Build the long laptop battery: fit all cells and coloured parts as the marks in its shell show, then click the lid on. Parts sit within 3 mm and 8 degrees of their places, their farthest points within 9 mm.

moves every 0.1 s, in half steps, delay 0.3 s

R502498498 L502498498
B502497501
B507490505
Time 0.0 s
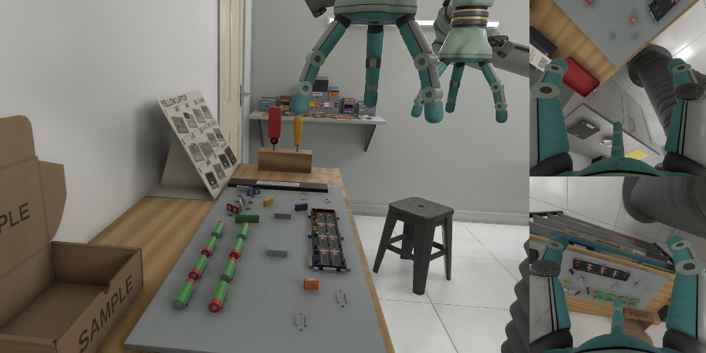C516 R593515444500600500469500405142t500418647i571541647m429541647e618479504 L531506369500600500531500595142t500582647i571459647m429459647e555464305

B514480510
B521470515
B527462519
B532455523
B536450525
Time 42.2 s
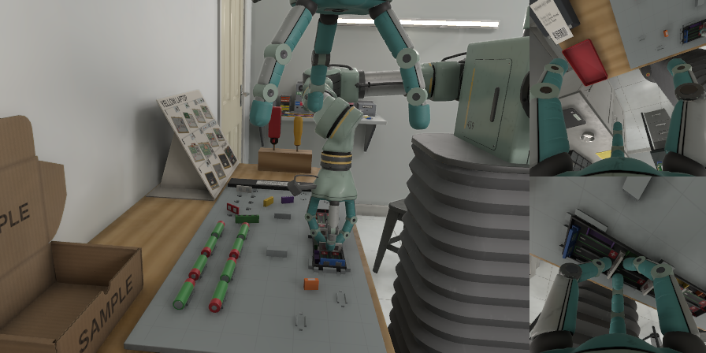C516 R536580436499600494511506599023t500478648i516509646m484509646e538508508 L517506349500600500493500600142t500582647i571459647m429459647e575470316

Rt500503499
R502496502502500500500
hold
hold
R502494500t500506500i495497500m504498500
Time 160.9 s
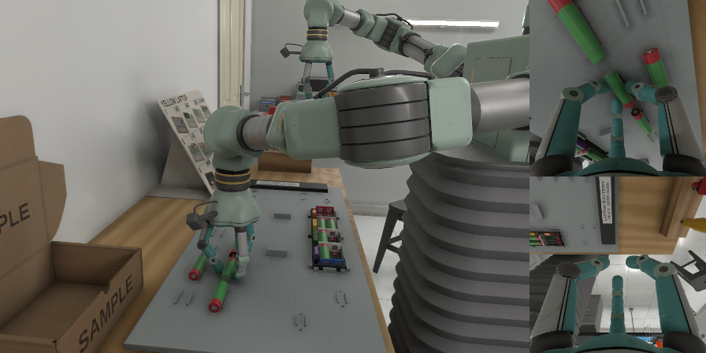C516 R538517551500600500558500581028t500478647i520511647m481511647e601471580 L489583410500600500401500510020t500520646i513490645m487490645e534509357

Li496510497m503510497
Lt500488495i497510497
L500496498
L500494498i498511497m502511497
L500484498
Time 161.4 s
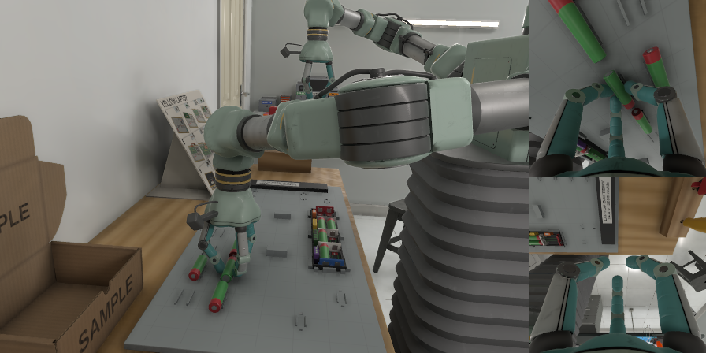C516 R538517551500600500558500581028t500478647i520511647m481511647e601471580 L489583410500600500401500510015t500519646i510490644m490490644e534509357

L500470498
L502454498t500489495i493506495m507506496
L506442499t500490496i495505497m504505497
L520442503i496505497
L539458509500500502500m502505498
L568478518499500504500
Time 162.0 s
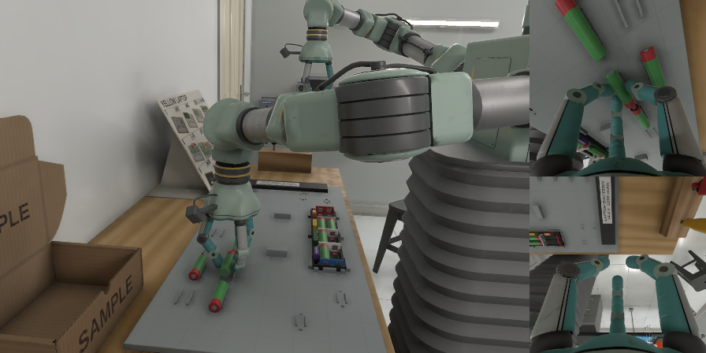C516 R538517551500600500558500581028t500478647i520511647m481511647e601471580 L489578410500600500401500510014t500520647i509491644m491491644e534505356

L599492526501500506500
L624498534501500506500
L640502537501500506500
L643504539501500506500
L643508539501500506500
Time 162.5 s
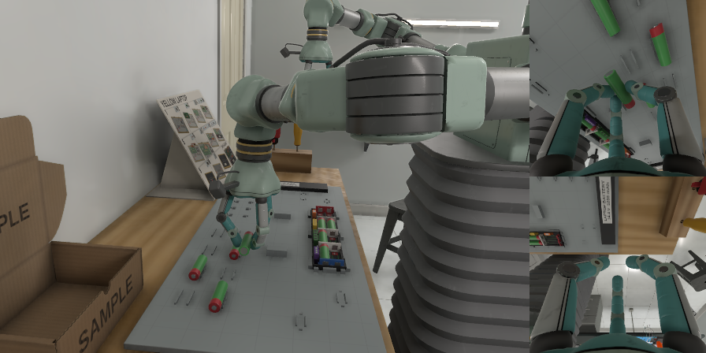C516 R538517551500600500558500581028t500478647i520511647m481511647e601471580 L502571414497600500401497510014t500520647i509491644m491491644e536503351

L632512537501500506500
L612516532501500506500
L581514522
L551510511
L526504504
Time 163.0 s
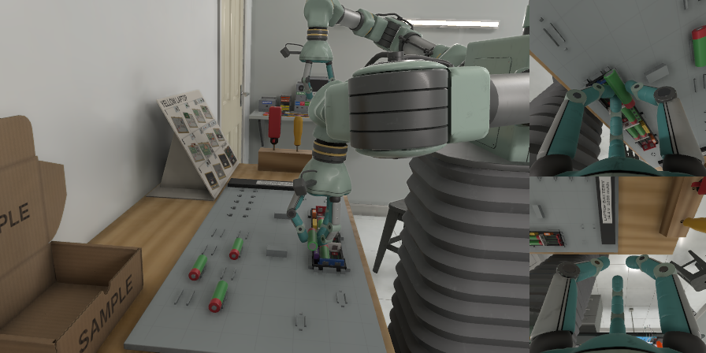C516 R538517551500600500558500581028t500478647i520511647m481511647e600471580 L532573423491600501401491510014t500520647i509491644m491491644e535507354

hold
L504498499
hold
hold
hold
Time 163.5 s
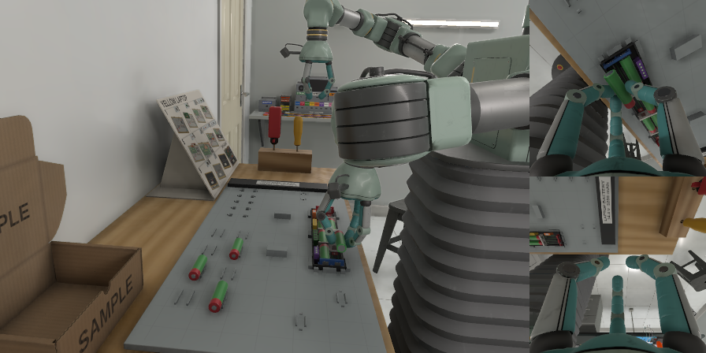C516 R538517551500600500558500581028t500478647i520511647m481511647e600471580 L541575426490599501401490510014t500520647i509491644m491491644e533509357

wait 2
L502504498502500500500
L502510498
L503516496
L501518496502500502500
L501516496
L503512496
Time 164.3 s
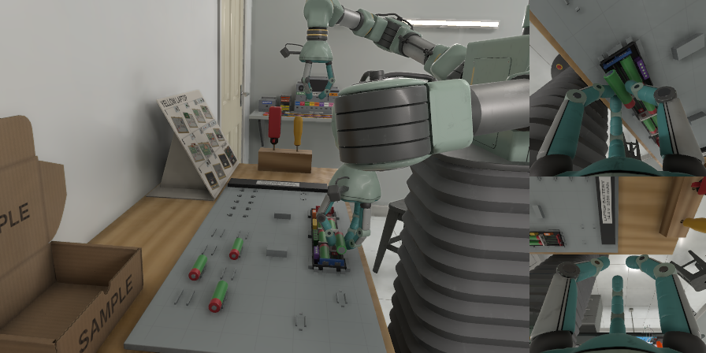C516 R538517551500600500558500581028t500478647i520511647m481511647e600471580 L541577426490599502401490510014t500520647i509491644m491491644e534511356

L503510496
L502506498
hold
L502500498
Le500496502
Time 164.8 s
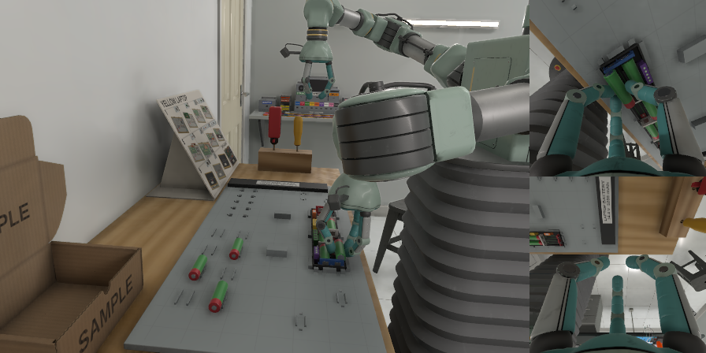C516 R538517551500600500558500581028t500478647i520511647m481511647e600471580 L541580425489599502401489510014t500520647i509491644m491491644e534513356

L502498498
hold
hold
Lt500491496i498505498
Lt500494497i502503499m498503499
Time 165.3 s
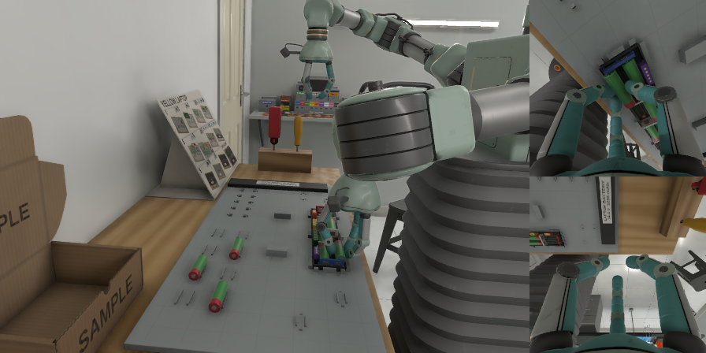C516 R538517551500600500558500581028t500478647i520511647m481511647e600471580 L541580426489599502401489510014t500520647i509491644m491491644e534512356

Lt500501499i509499502m491499502
Lt500505500i513496503m487496503
Lt500506500i513496503m487496503
Lt500506500i509496502m491496502
Li504498501m496498501
Lt500505501m499499500
Lm501500500
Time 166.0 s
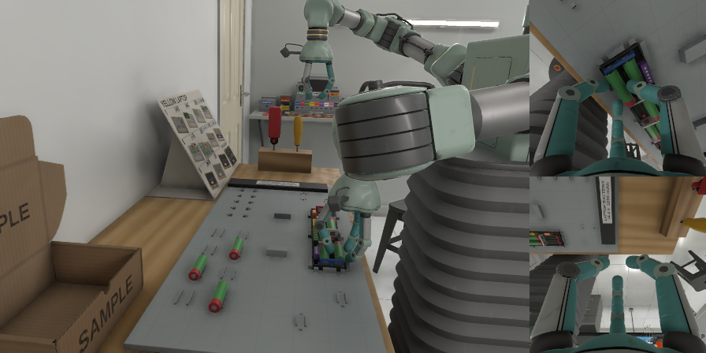C516 R538517551500600500558500581028t500478647i520511647m481511647e600471580 L541580426489599502401489510034t500524646i522487646m478487646e534512356

Lt500505502
L500496498i499500500
L500486498t500506502
L500474498t500506502
L498458498t500505502
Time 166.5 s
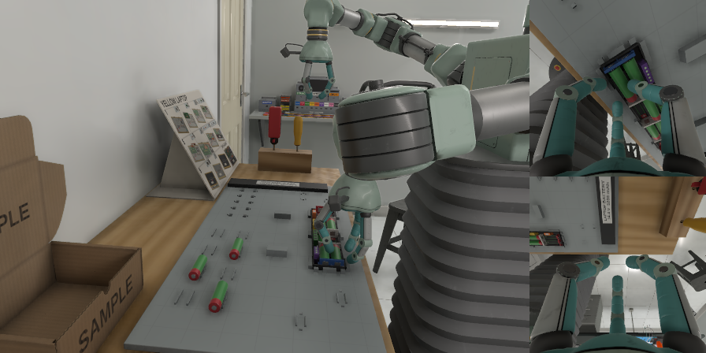C516 R538517551500600500558500581028t500478647i520511647m481511647e600471580 L541580426489599502401489510036t500525646i523486647m477487647e534512356

L495450493t500499500
L481456482500500498500t500497499
L463472469t500496499
L433486452499500496500
L409494437499500494500
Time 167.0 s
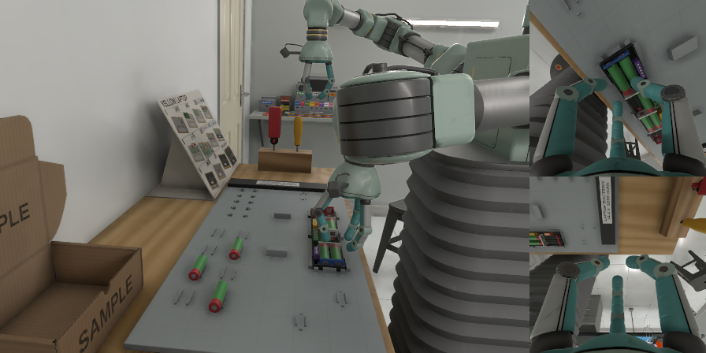C516 R538517551500600500558500581028t500478647i520511647m481511647e600471580 L540572425489599502401489510038t500529647i523486647m477487647e534507355

L393496426499500494500
L386498421499500494500
L382498418499500496500
L383498416499500496500
L382502418499500496500
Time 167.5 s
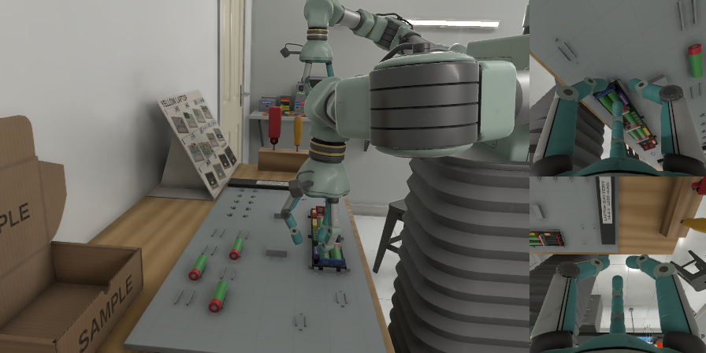C516 R538517551500600500558500581028t500478647i520511647m481511647e600471580 L520571411494600502401494510037t500526647i523486647m477487647e540503343

L388506421499500496500
L402510432499500496500
L422512446498500498500
L451510465
L473506479498500500500
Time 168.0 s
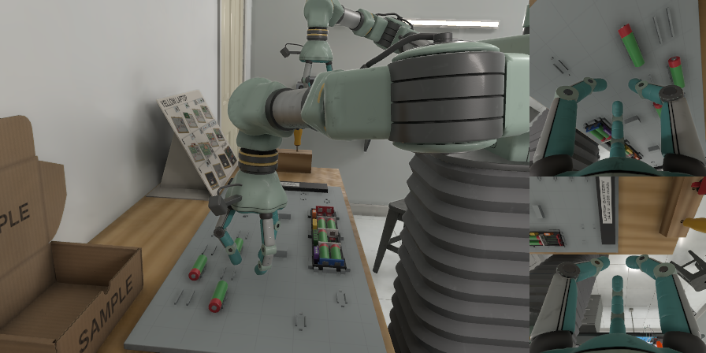C516 R538517551500600500558500581028t500478647i520511647m481511647e600471580 L494572394499600501401499510037t500526647i523486647m477487647e541502341

hold
hold
hold
hold
hold
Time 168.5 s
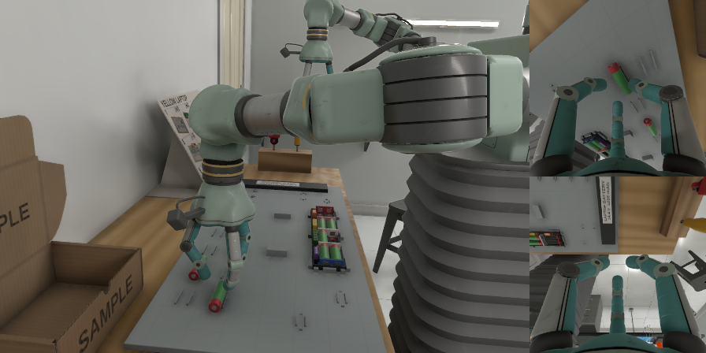C516 R538517551500600500558500581028t500478647i520511647m481511647e601471580 L487574389500600500400500510037t500526647i523486647m477487647e540502343

hold
L502510500
L502524500
L504538499
L502538498
L502534498
L502524500
hold
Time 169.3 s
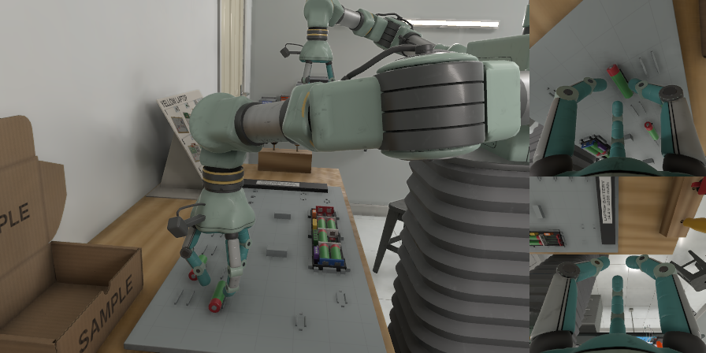C516 R538517551500600500558500581028t500478647i520511647m481511647e601471580 L487579389500600500401500510037t500526647i523486647m477487647e540506343

hold
L502498498
hold
hold
Lt500495500i495503500m505503500
